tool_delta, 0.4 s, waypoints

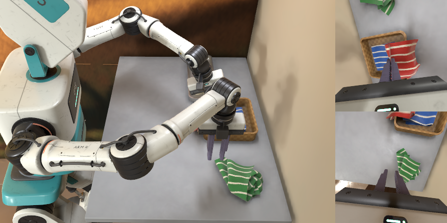R 152 806 656, 0 100 -1, 100 0 0, 27. L 190 859 928, 35 94 0, -94 35 1, 3. Base. Camera 938, 0 68 73, 100 0 0

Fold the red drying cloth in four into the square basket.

R500500500 L500480518501500500497 B500500500
